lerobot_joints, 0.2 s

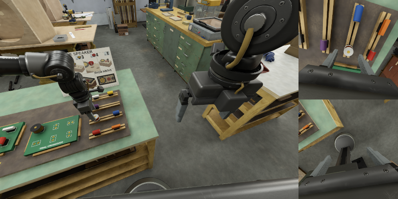R joints 139 29 -82 143 -66 49 -141, 277 -154 344, 0 0 -100, 0 -100 0, 110. L joints 107 37 -116 112 -70 6 -91, 489 267 94, 0 0 -100, -96 -26 0, 63. Torso joints 810. Base. Camera 128 -6 584, 66 -5 -75, -8 -100 0
{"right_j1.pos": 139.5, "right_j2.pos": 28.6, "right_j3.pos": -82.4, "right_j4.pos": 143.1, "right_j5.pos": -65.8, "right_j6.pos": 49.1, "right_j7.pos": -141.0, "right_grip.pos": 100, "left_j1.pos": 106.7, "left_j2.pos": 36.6, "left_j3.pos": -116.1, "left_j4.pos": 112.2, "left_j5.pos": -70.2, "left_j6.pos": 6.4, "left_j7.pos": -91.0, "left_grip.pos": 57, "t1.pos": 810.0, "forward.pos": 0.0, "left.pos": 0.0, "turn_left.pos": 0.0}

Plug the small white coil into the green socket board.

{"right_j1.pos": 139.4, "right_j2.pos": 28.5, "right_j3.pos": -82.4, "right_j4.pos": 143.1, "right_j5.pos": -65.8, "right_j6.pos": 49.1, "right_j7.pos": -141.0, "right_grip.pos": 100, "left_j1.pos": 105.9, "left_j2.pos": 36.6, "left_j3.pos": -116.3, "left_j4.pos": 112.1, "left_j5.pos": -69.9, "left_j6.pos": 5.7, "left_j7.pos": -91.1, "left_grip.pos": 49, "t1.pos": 810.0, "forward.pos": 0.0, "left.pos": 0.0, "turn_left.pos": 0.0}
